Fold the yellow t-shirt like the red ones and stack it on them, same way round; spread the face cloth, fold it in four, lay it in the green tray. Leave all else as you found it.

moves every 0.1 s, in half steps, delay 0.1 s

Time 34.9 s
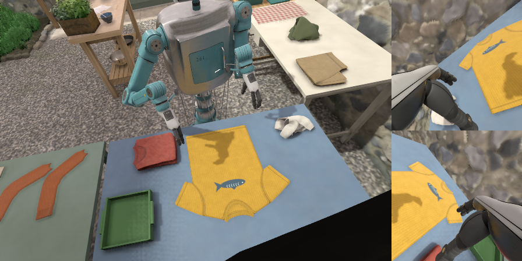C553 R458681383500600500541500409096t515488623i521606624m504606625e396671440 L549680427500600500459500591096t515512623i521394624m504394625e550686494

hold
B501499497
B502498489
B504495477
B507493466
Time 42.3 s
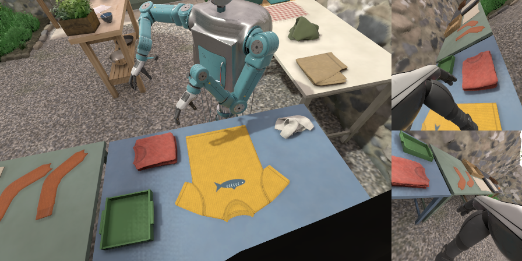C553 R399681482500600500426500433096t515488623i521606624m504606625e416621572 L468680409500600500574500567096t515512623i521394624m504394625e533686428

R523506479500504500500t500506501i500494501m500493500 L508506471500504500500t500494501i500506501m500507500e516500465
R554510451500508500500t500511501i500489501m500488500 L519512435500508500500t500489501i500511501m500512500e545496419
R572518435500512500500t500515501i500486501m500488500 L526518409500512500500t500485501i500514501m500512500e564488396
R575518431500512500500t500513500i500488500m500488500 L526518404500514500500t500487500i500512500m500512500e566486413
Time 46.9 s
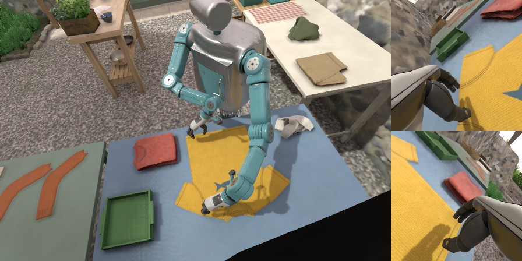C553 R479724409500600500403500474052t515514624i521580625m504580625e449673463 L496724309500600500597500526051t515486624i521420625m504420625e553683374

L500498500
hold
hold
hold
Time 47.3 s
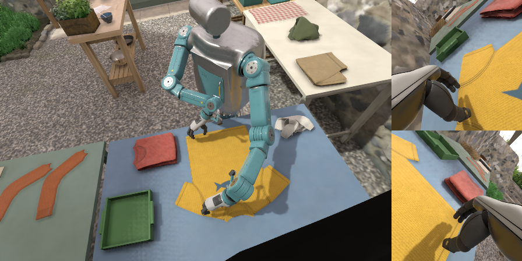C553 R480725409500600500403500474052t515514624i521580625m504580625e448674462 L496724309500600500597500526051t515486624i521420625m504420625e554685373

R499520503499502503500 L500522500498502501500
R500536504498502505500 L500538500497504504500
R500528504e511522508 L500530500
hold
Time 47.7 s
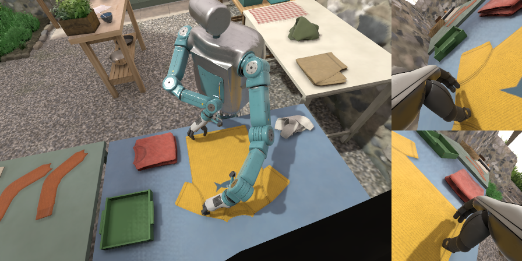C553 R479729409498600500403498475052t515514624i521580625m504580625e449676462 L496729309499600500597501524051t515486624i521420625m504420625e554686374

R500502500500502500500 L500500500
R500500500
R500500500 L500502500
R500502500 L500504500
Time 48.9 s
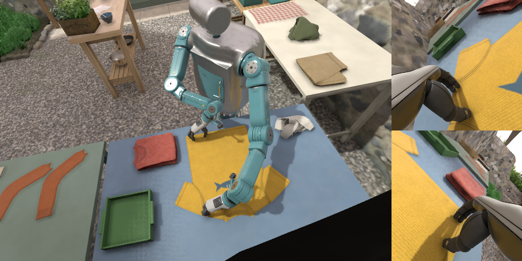C553 R479731410498600499403498476052t515514624i521580625m504580625e450678463 L496731309498600499597502524052t515487624i521420625m504420625e553686374

hold
Rt500499500
hold
Lt499500500
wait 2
Rt500505500i500495500m500495500 Lt500495500i500505500m500505500
hold
Ri500495500m500495500 Li500505500m500505500
Rt500504500i500495500m500495500 Lt500495500i500505500m500505500
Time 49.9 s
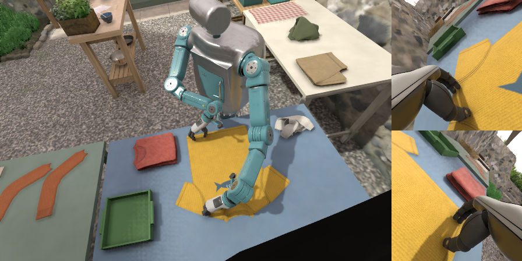C553 R480731410498600499403498476046t515515624i521576625m504576625e450678463 L496731309498600499597502524046t515485624i521424625m504424625e553686374

Rt500504500i500495500m500495500 Li500505500m500505500
R497508499t500505500i500495500m500495500 Lt500495500i500505500m500505500
R497506499i500495500m500495500 Lt500495500i500505500m500505500
Rt500505500i500495500m500495500 Lt500495500i500505500m500505500
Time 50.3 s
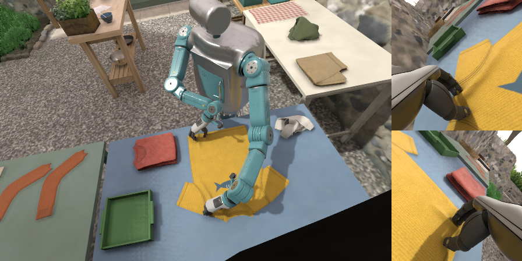C553 R480731409499600499403498476038t515517624i521570625m504570625e450678463 L496731309498600499597502524037t515482625i521430625m504430625e553686374

Rt500505500i500495500m500495500 Lt500494500i500505500m500505500
Rt500506500i500495500m500495500 L500510500t500494500i500505500m500505500
Rt500506500i500495500m500495500 Lt500494500i500505500m500505500
Rt500506500i500495500m500495500 L500508500t500493500i500505500m500505500
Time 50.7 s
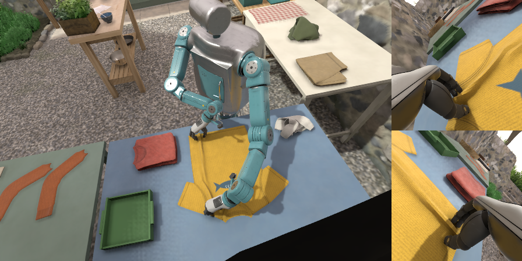C553 R479731410499600499403498476030t515520625i521565625m504564625e450678463 L496731309498600499597502524029t515479625i521435626m504436625e553686374

Rt500507500i500495500m500495500 Lt500493500i500506500m500505500
Rt500507500i500494500m500495500 Lt500493500i500506500m500505500
Rt500507500i500494500m500495500 Lt500492500i500506500m500505500
Rt500508500i500494500m500495500 Lt500492500i500506500m500505500
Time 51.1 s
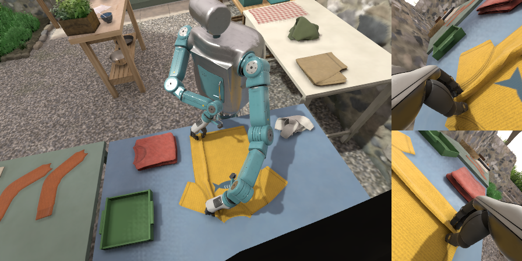C553 R479731409499600499403498476019t515525625i521558626m504558625e450678463 L496731309498600499597502524017t515474625i521442626m504442625e553686374

Rt500508500i500494500m500495500 L500508500t500492499i500506500m500505500
Rt500508499i500493499m500495500 Lt500492499i500507499m500505500
Rt501509499i500493499m500495500 Lt500492500i500507499m500506500
Rt501508499i500494498m500495499 L500508500t500493500i500506499m500506500
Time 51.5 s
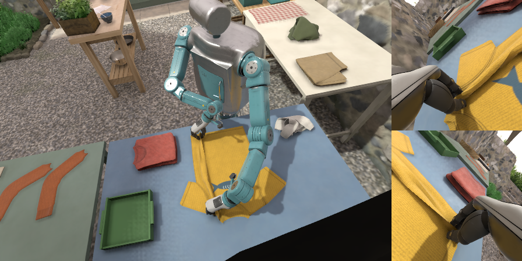C553 R479731409498600499403498476005t515532625i521551626m504553626e450678463 L495731308498600499597502524003t515466625i521448626m504448626e553686374

Rt501503499i500497499 L500508500500500500500t500496499i500502499m500501499
Rt501515495i499491496m500495497 Lt502482494i498512496m500507497
Rt503527489i497483493m500492496 Lt503469487i497519491m501511494
Rt504536483i497478489m501489494 Lt505461481i497524487m501514492
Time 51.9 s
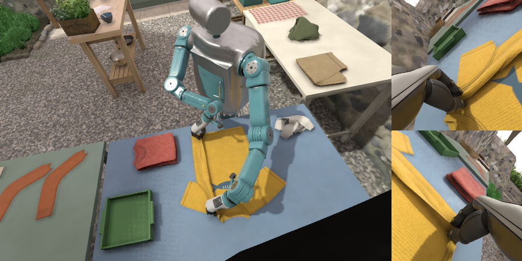C553 R479731410498600499403498476000t515534625i522549625m504549625e450678463 L495731309498600499597502524001t515466625i521450625m504450626e553686374

hold
Ri496478488 Lm500513493
Rt505536483
hold
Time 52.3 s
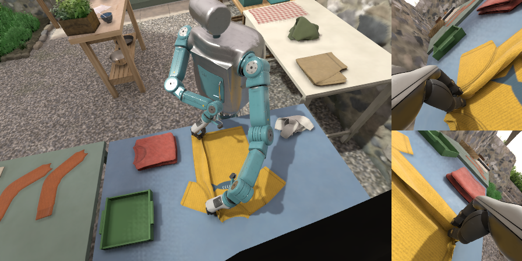C553 R479731409498600499403498476000t515536624i521548625m502547624e450678463 L496731308498600499597502524000t515465625i521451625m502452625e553686374

Lm503511494
Rm503491495
hold
hold
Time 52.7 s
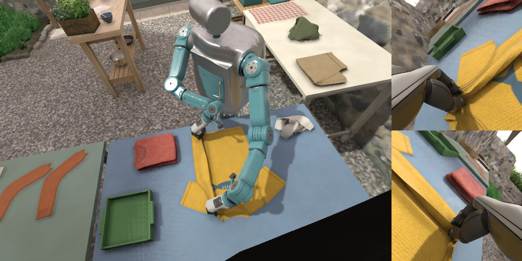C553 R479731409498600499403498476000t515536624i521549625m502547624e450678463 L496731308498600499597502525000t516464625i521450625m505452626e553686374

Lm500512493
L500510500
hold
L500508500
hold
hold
R498508501
hold
R498506501
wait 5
R500486500 L503486501
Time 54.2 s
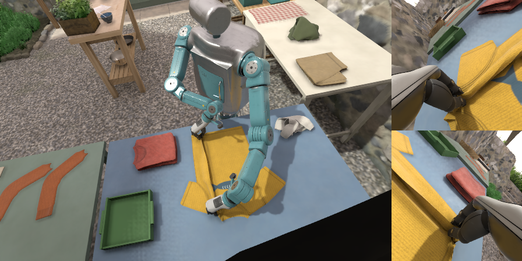C553 R479731409498600499403498476000t515536624i521549625m502547624e450679463 L496731308498600499597502525000t516464625i521450625m505452626e553686374

R504464500e492466484 L506466504
R507450501e489442474 L508450503
R508450503e489436474 L508448503
R508450503e494440479 L505450502
